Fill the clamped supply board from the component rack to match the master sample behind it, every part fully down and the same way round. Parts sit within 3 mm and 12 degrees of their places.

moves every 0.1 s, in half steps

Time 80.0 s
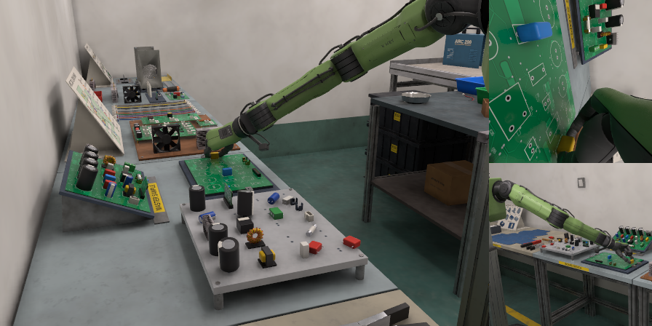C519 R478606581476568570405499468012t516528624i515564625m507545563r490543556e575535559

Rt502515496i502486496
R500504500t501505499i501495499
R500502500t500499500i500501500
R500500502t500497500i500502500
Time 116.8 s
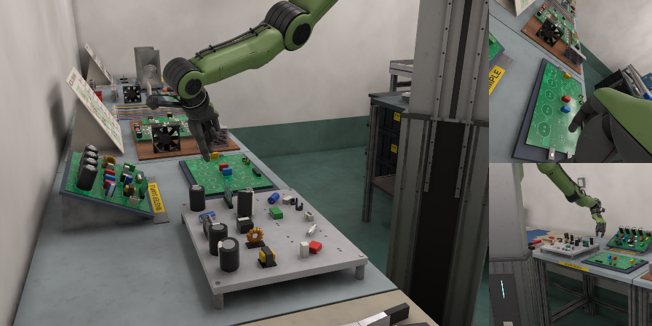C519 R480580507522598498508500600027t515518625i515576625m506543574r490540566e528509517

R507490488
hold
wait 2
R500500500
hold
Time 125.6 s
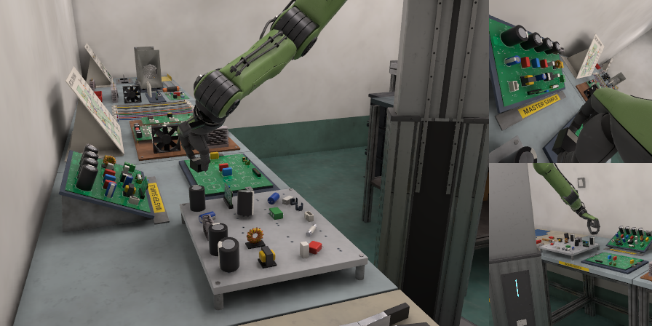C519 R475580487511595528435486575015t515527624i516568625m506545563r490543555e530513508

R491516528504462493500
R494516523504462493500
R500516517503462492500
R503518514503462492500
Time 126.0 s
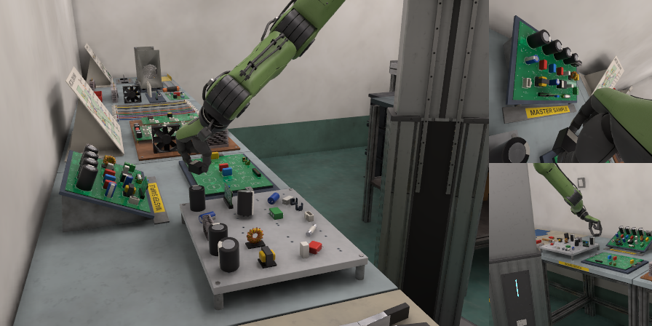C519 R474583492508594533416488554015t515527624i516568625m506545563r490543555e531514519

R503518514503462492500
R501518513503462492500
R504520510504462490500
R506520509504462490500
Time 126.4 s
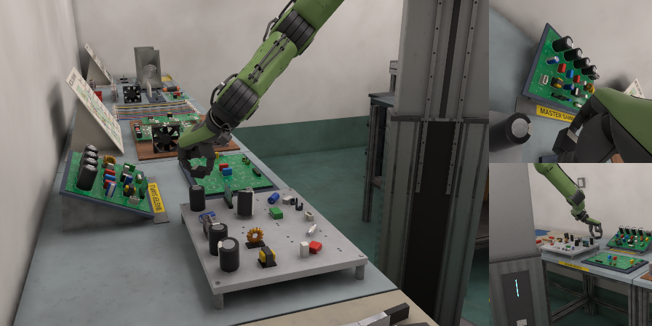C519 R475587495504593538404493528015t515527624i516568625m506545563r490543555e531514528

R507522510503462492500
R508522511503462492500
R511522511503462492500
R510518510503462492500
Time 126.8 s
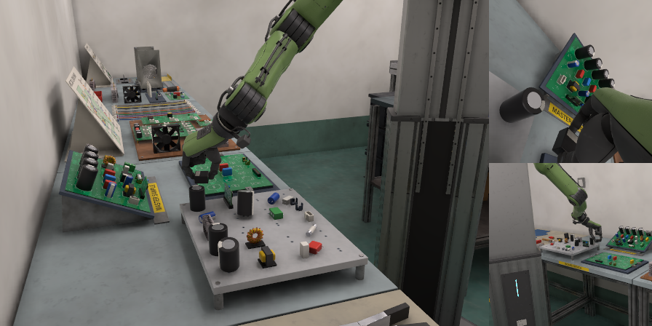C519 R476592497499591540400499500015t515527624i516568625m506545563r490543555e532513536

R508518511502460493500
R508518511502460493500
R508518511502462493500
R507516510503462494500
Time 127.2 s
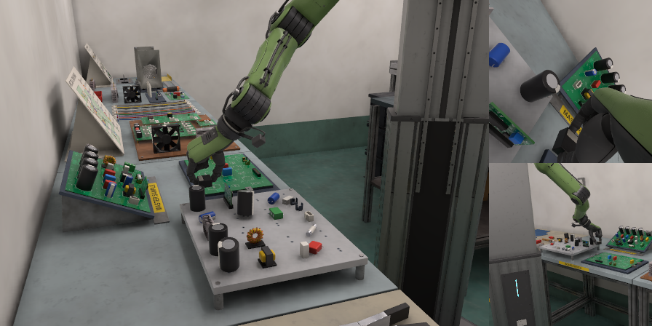C519 R477595499492591541404504472015t515527624i516568625m506545563r490543555e533510543

R508514509503460494500
R510514513503460494500t503520494
R510512516501462496500
R508510517501462496500
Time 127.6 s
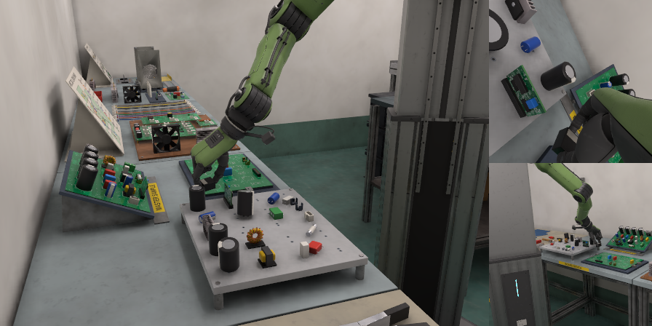C519 R479598502484591539416509447015t516527624i516568625m506545563r490543555e532507550

R507508518501460496500
R505506520501460496500
R505502520500462497500
R504502521499462496500
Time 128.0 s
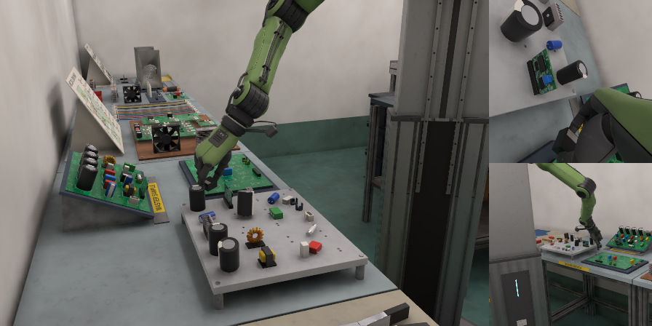C519 R479599506476591534435511425015t516527624i516568625m506545563r490543555e531502556

R504500524499460496500
R502498525500460497500
R501498527500462497500
R498496530500462497500
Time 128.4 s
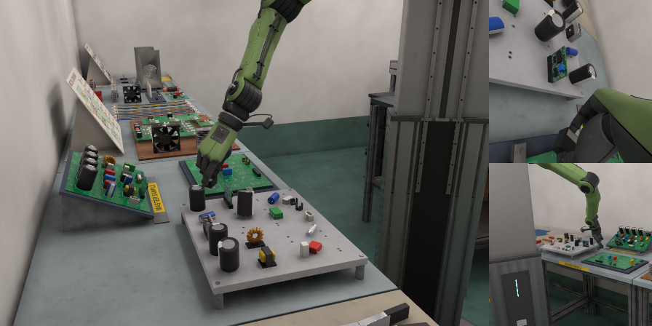C519 R479599511470592527459513410015t516527624i516568625m506545563r490543555e528495560

R497494534499464496500
R495492538499466496500
R498492541499468496500
R498492544499468496500
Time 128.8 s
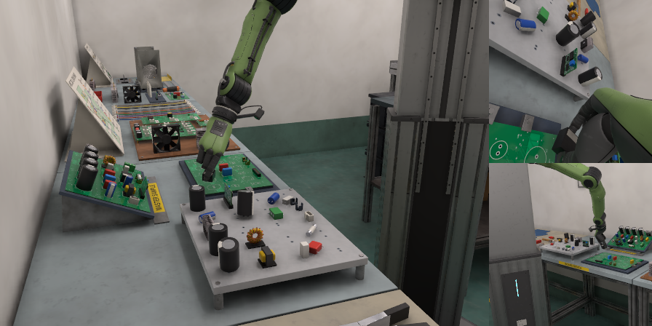C519 R478597518467593518483513402014t516527624i516568625m506545563r490543555e525489562

R499490545499470496500
R499488548499472496500
R501486552497474494500
R505486557497476494500
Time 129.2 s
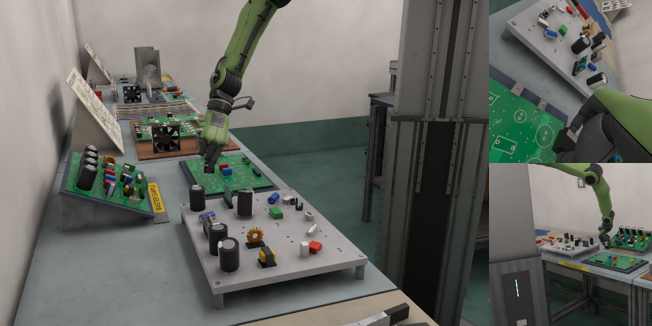C519 R478595528468594510504512401014t516527624i516568625m506545563r490543555e524485564

R510488560497478494500
R516488562496478493500
R519490568493480493500
R523492572493484493500
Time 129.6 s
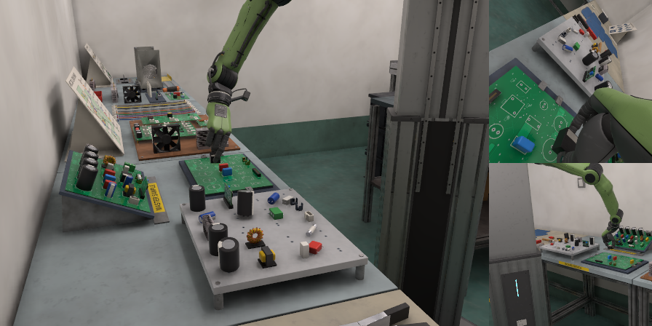C519 R482593542471596502519508402014t516527624i516568625m506545563r490543555e526483567

R533496577493486493500
R544496577492488494500
R548498570490490496500
R549498562492494497500
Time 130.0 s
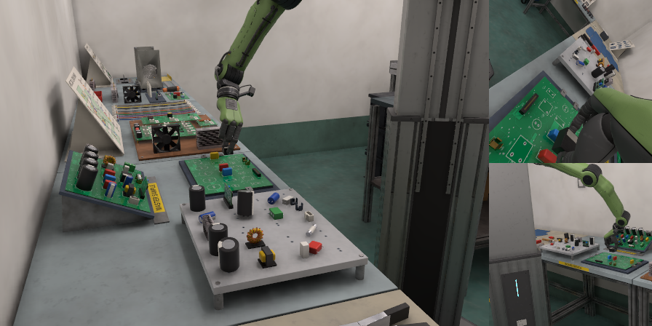C519 R491592556475597493527501404014t516527624i516568625m506545563r490543555e531486571

R540500547494496497500
R528500532497496497500
R514500514499498499500
hold
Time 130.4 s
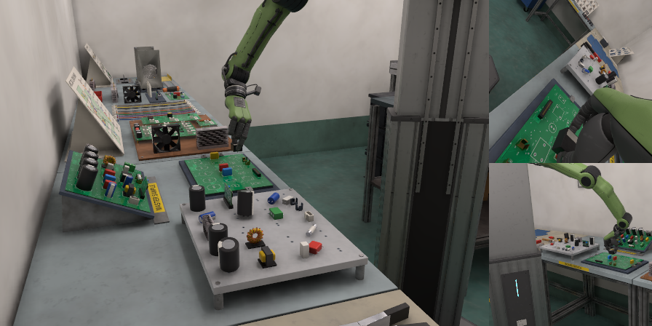C519 R496592562476597491529498404014t516527624i516568625m506545563r490543555e535488574

hold
hold
R500498500
R500502500
R500516500e500516500
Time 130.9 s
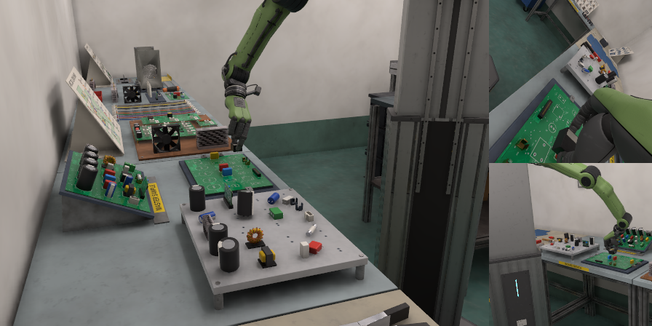C519 R495593562476597491529498404014t516527624i516568625m506545563r490543555e535488574

R500534500t501519494e500532500
R500544500e500544500
R499540501e499542499
R500528500e499528499
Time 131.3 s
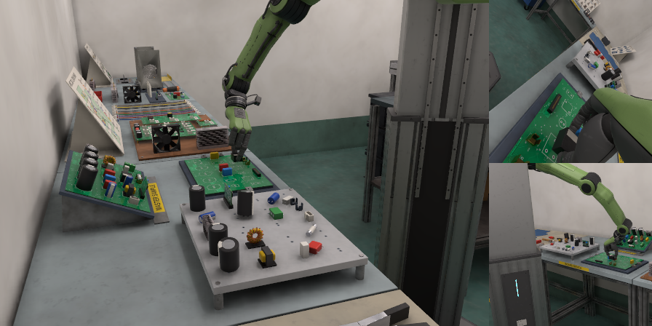C519 R495601562476597491529498404014t516527624i516568625m506545563r490543555e535496574

hold
hold
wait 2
R500500500
R500502500
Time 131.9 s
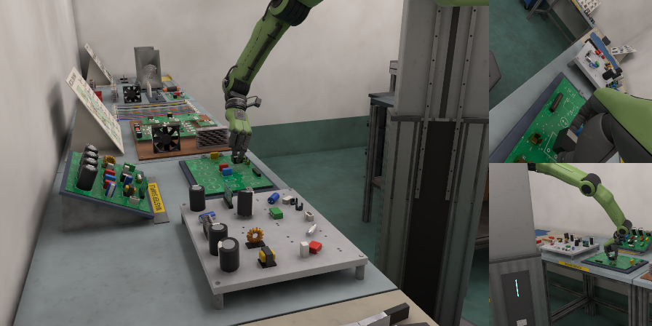C519 R495602562476597491529498404014t516528624i516568625m506545563r490543555e535497574

R501506499503502500500
R501510499504502501500
R501512499506502503500
R501510499
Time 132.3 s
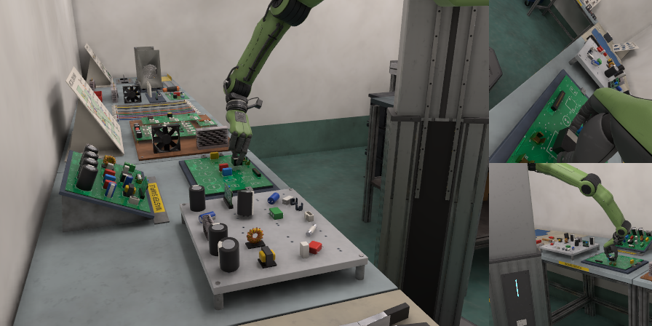C519 R496603562475597494528501404014t516528624i516568625m506545563r490543555e535497574

R501506499
R501504499501500501500
R500504500
R500504500501500501500
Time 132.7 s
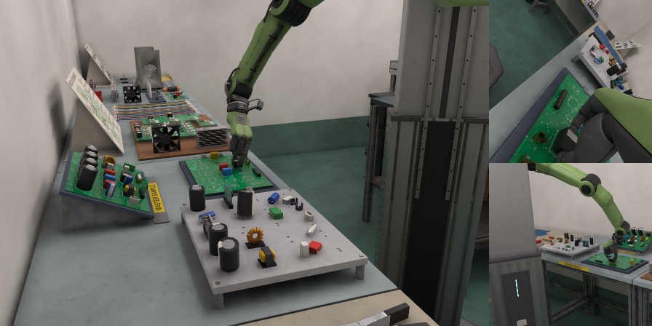C519 R496605562474596495527503404014t516528624i516568625m506545563r490543555e536497574

R499504499
R500506500501500501500
R500506500500500503500
R500506500
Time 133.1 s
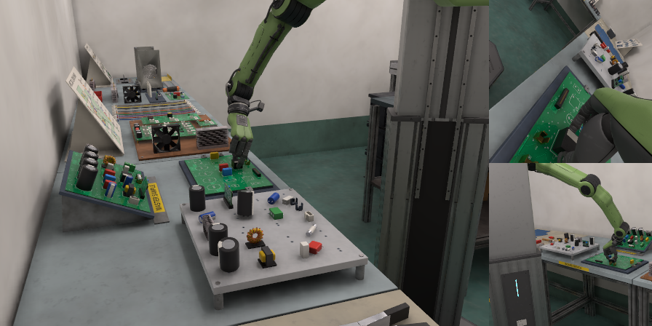C519 R496606562472596496527503404014t515528624i516569625m506545563r490543555e536498574

R500498500500500500500
hold
hold
hold
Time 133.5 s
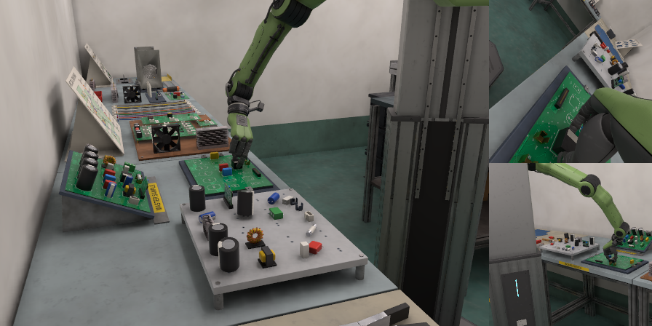C519 R496606561472596495527503404014t515528624i516569625m506545563r490543555e536498574

hold
hold
hold
R501500501
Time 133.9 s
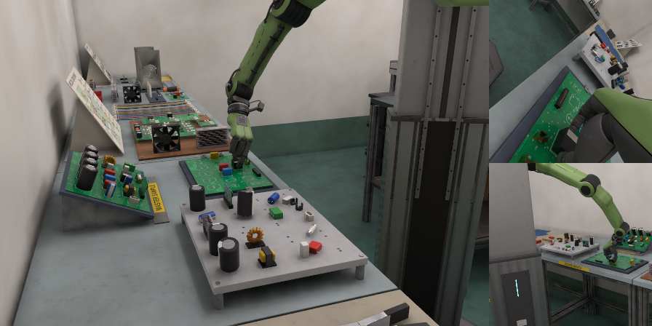C519 R496605562472596495527503404014t515528624i516569625m506545563r490543555e536498574

R501502501
hold
R501504501499500501500
hold
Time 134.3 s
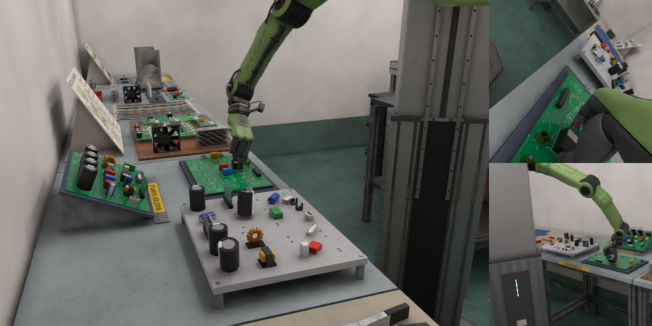C519 R496606562472596495527503404014t515528624i516569625m506545563r490543555e536499574

R501504501
R501504501501500501500
hold
hold
R501500501t501512497i501488497
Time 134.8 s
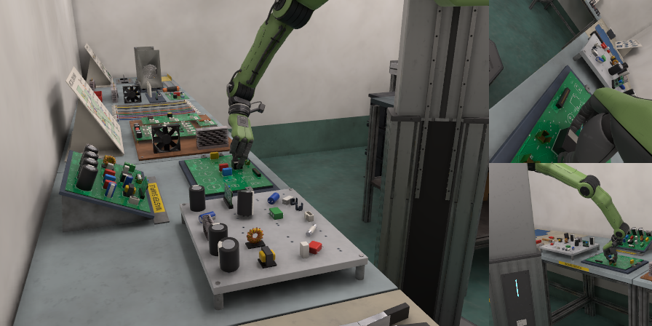C519 R496606562471596495527503404014t515528624i515568625m506545563r490543555e537499574

R501498501501500499500t500502500i500498500
Rt500499500i500501500
R500496500501500499500t500498500i500502500
R500490500501500496500t501496500i501503500
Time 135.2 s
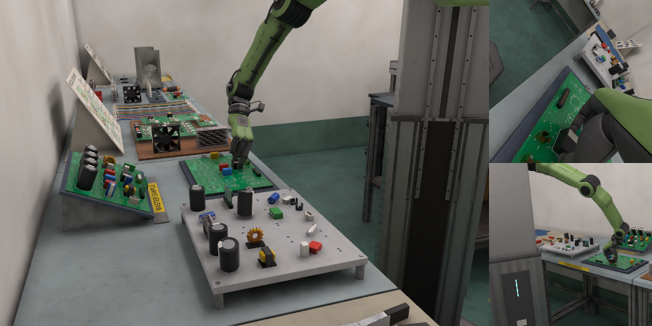C519 R496606562472596496527503404018t514526624i515571625m506545563r490543555e536498574

R500484500502500493500t500493500i500505500m500499502r500499502
R499474499500500489500i500505500m500499505r500499505
R499468499503498486500i500502500m500498507r500499506
R499476499502498490500m500499507r500499505
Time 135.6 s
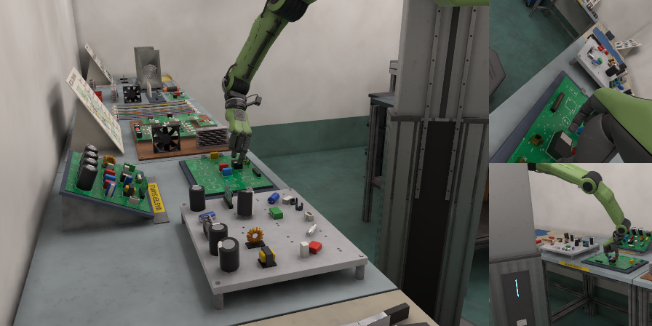C519 R496601562479598497528503404026t514519624i515576625m506544568r490542560e533493575

Rm500500506r500499505
Rt501499500r500499504
R503500500500500500500r500499503
Rm500500501
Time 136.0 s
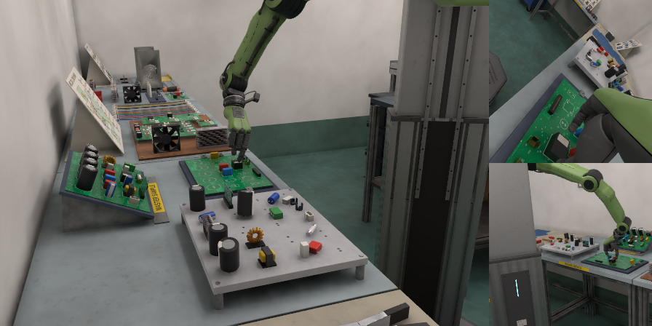C519 R496600562481598497528502404026t515518624i515576625m506543573r490540565e532492575

R500498497t500504500i500496500m500500501r500500501
R492492483500498500500t500505500i500495500
R481486466499494499500t500505500i500495500
R470482443501492499500t500504500i500495500
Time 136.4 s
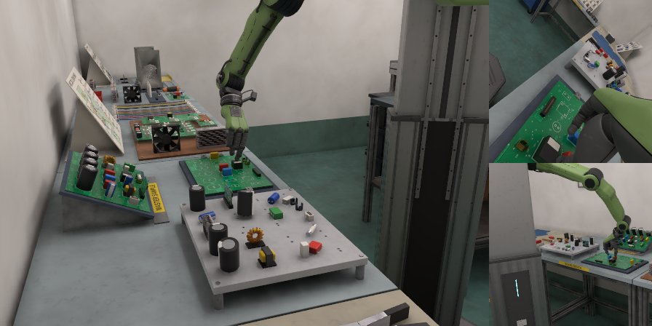C519 R494598557482598496531502405019t515523624i515571626m506543574r490541566e530491573

R464482426504492499500t500501500i500499500
R462486415507494502500t500506499i500494499m500500499r500500499
R465494415508498506500t500502500i500498500m500500501r500499500
R469498419508502509500t500505499i500494499m500500499r500500499
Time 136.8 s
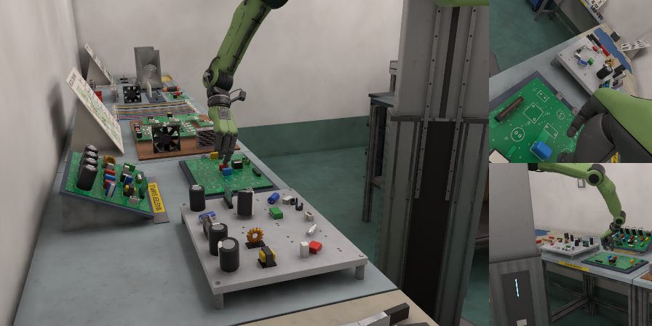C519 R486596540480598501533508406013t515527624i516567625m506543574r490540566e522485566

R473502429508506511500t500499500i500501500m500500501r500500501
R477504436507508513500i499501500
R481504443507508513500
R484502446507510513500
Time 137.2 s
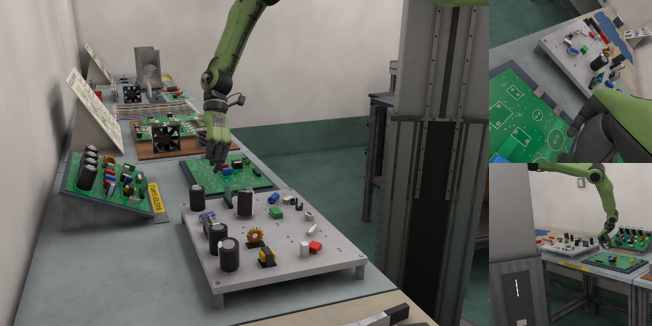C519 R481596527472596508527516405014t515526624i515567625m506543574r490540566e517483561

R485500447507510513500
R485496447505510514500
R487494449505510514500
R491492448504512513500
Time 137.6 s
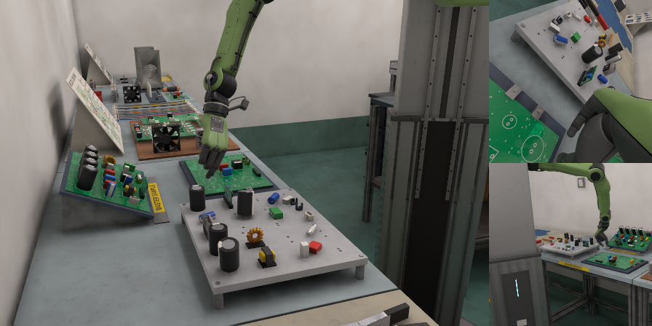C519 R478595517463592514518522404014t515526624i515567625m506543575r490540566e515482558

R495490446501512513500
R501486443501512513500
R507484444500512511500
R514482439498512510500
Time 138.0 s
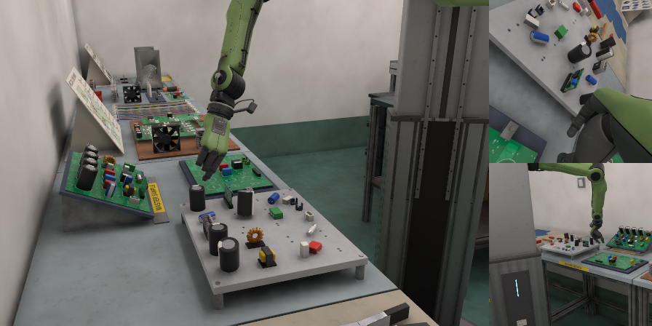C519 R478592505457588518507524403014t515526624i515567625m506543575r490540566e513481554

R519480439497512508500
R526476438496512507500
R531472437493512504500
R538468436490512501500
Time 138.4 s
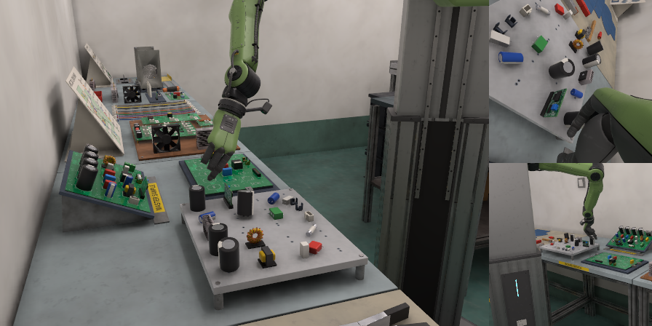C519 R483587492455587519497520402014t515526624i515567625m506543575r490540566e512481552

R542468434487512498500
R542472440485512496500
R538476447483510494500
R529482461486508494500
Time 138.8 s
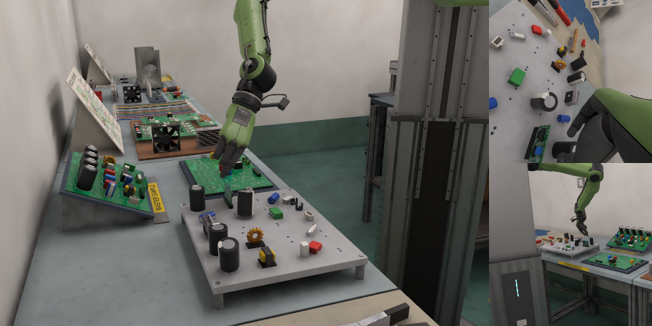C519 R492581480459590513490510401014t515526624i515567625m506543575r490540566e511483550

R520488472490506496500
R510496487494504497500
hold
R500500500
hold
B500500501
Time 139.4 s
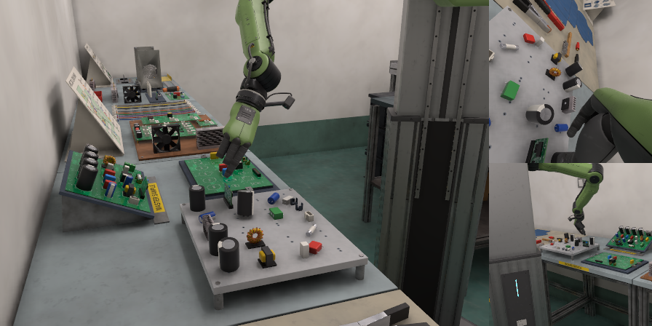C519 R493581478461592511488507401014t515526624i515567625m506543575r490540566e512484551

B500500508
B500500523
R501500499 B500500540
R502498496 B500500554
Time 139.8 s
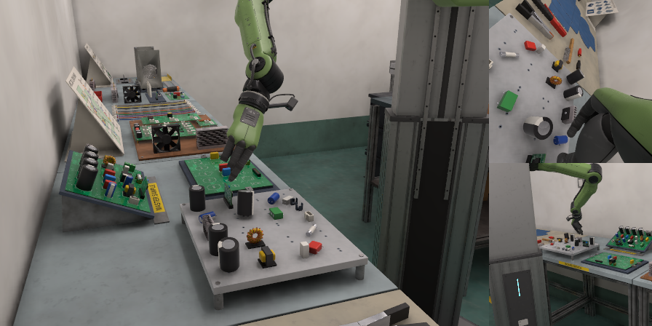C519 R497581470461592509494507400014t515526624i515567625m506543575r490540566e511484544

B500500564
R502498499500498500500 B500500571
R502500499 B500500573
B500500571
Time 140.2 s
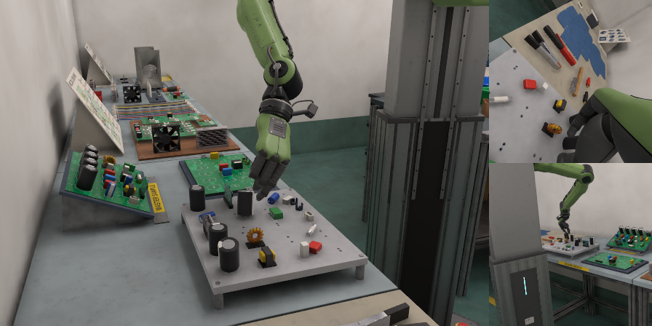C519 R510580444460592501514507401014t515526624i515567625m506543575r490540566e510484519

B500500565
R501500502 B500500554
B500500541
B500500525
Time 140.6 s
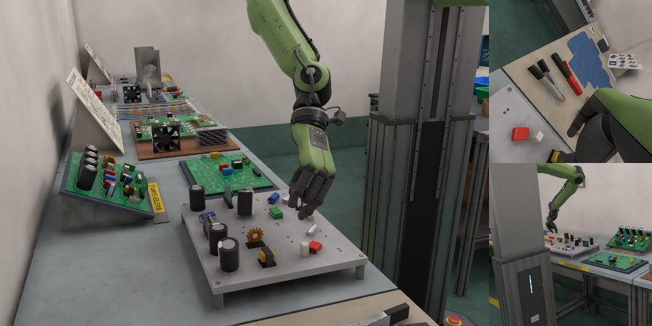C519 R526581425460592494530507405014t515526624i515567625m506543575r490540566e512484500

R499500503
R497500503500502500500
hold
hold
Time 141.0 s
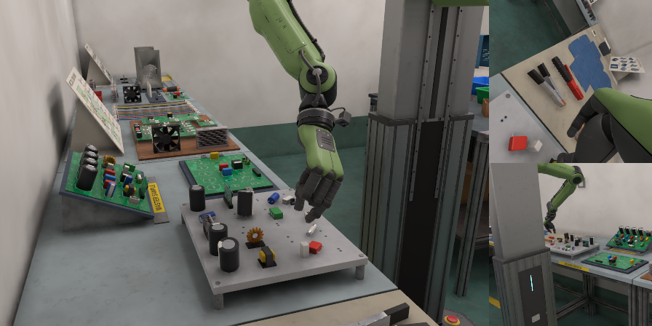C519 R527581424460592494531507405014t515526624i515567625m506543575r490540566e513484498

hold
R500508500498500501500
R501518502496500501500
R501530502494500502500
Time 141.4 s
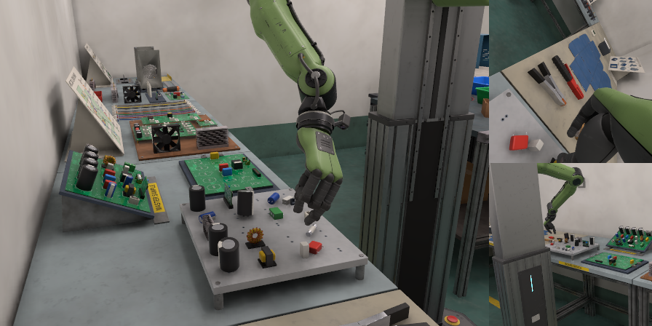C519 R527582424460591493530506405014t515526624i515567625m506543575r490540566e514487501

R503536501
R503538501496500499500
R504538501495500498500
R504534499
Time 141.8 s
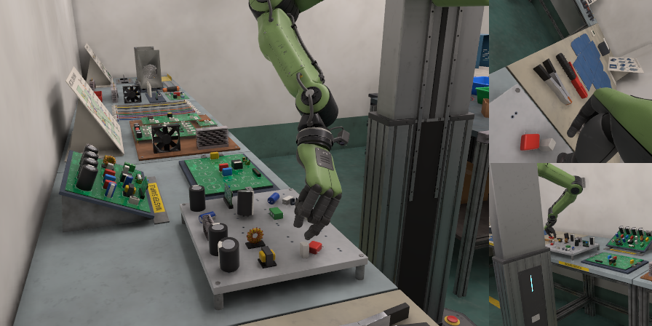C519 R527590425460591490530503405014t515526624i515567625m506543575r490540566e520500508

R504528499497500499500
R502520499497500499500
R501514502
hold
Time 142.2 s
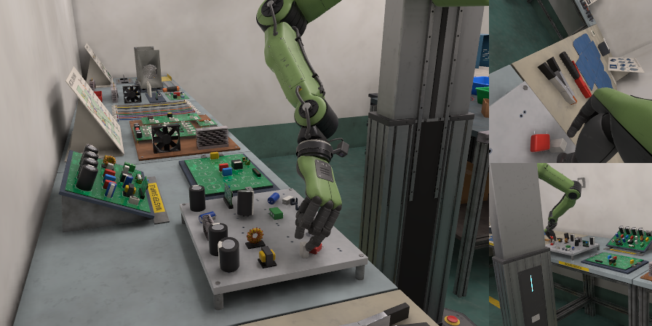C519 R527595425461591489530501405014t515526624i515567625m506543575r490540566e524505510

hold
hold
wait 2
R501500497
hold
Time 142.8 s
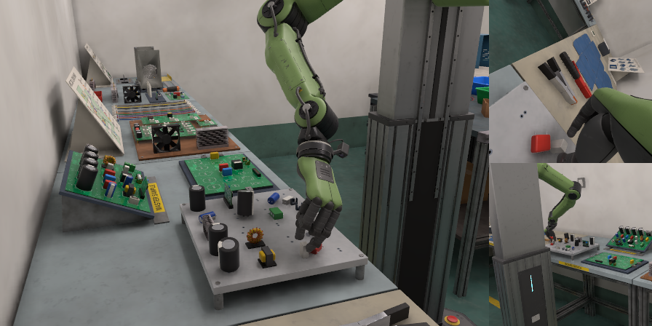C519 R528595424461591489530501405014t515526624i515567625m506543575r490540566e524506510

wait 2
R501502502
R501506502499498498500
R499510503
R498510501
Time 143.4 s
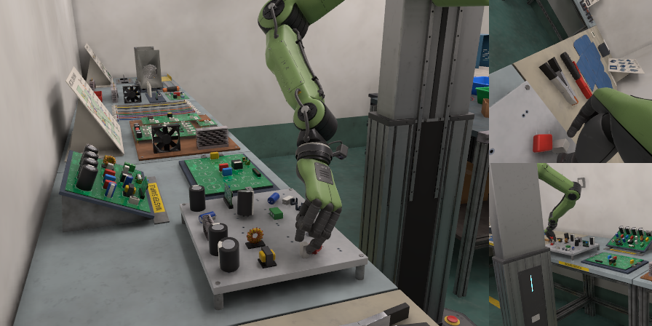C519 R527596424461591488531501405014t515526624i515567625m506543575r490540566e525507510

R501510502
R501510502
R500506500500500500500
hold
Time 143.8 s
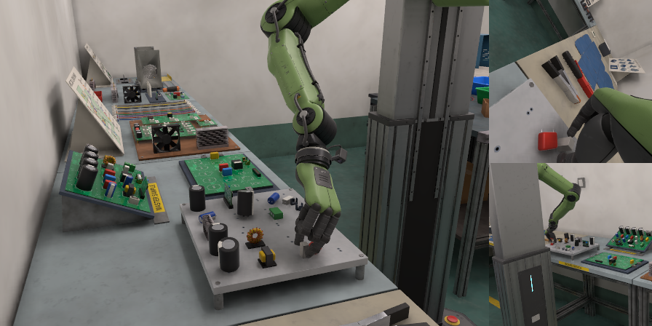C519 R527598425461591488531500405014t515526624i515567625m506543575r490540566e526509511

hold
Rt500501500i500498500
Rt500504500i501496500
hold
R500500500i500495500
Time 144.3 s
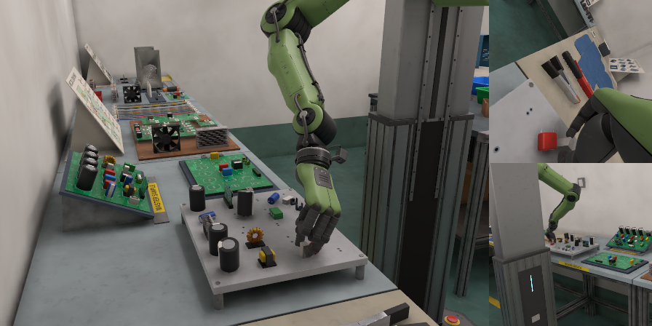C519 R527598425461591488531500405009t515529624i516564625m506543575r490540566e526509511

Rt500503500i500496500
Ri500496500
Rt499503500i500495500
Rt499503500i500495500
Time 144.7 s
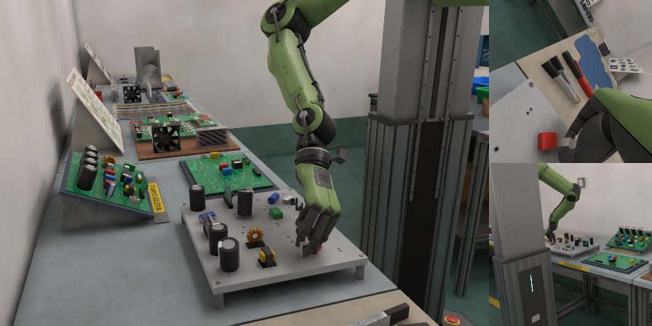C519 R527598425461591488531500405004t515532624i516559626m506543575r490540566e526509511

Rt500503500i500499500
Rt501504499i501494498m500500499r500500499
Rt501511496i502487495m500500497r500500497
R500502500t502518493i504481492
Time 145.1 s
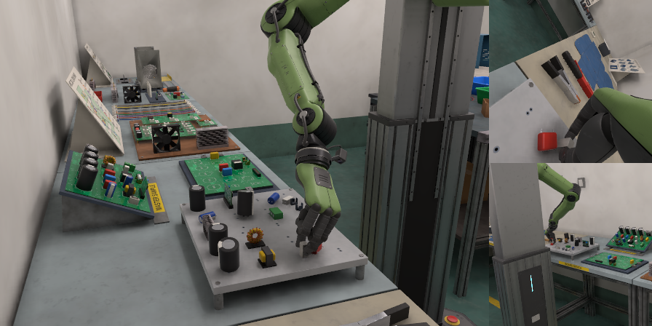C519 R527598425461591488531500405002t515533624i516557625m506543573r490540564e526509511

Rt502518493i504481492m500500497r500500497
Rt502518494i503481492m500500497r500500497
Rm500500497r500500497
Rm500500497r500500497
